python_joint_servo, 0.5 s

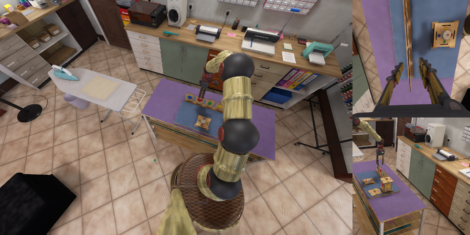R joints 3 36 25 73 0 46 -72, 711 -38 197, 0 0 -100, -93 36 0, 47. Torso joints 410. Base. Head 0 62. Camera 46 191 1022, 46 0 -89, 0 -100 0
arm.servo_j([0.058, 0.631, 0.428, 1.275, -0.001, 0.803, -1.255])
arm.gripper.move(0.047)
torso.move(0.410)
base.move(0.000, 0.000, 0.000)
head.move(0.000, 1.084)

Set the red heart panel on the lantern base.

arm.servo_j([0.056, 0.658, 0.422, 1.248, 0.001, 0.801, -1.255])
head.move(0.000, 1.081)
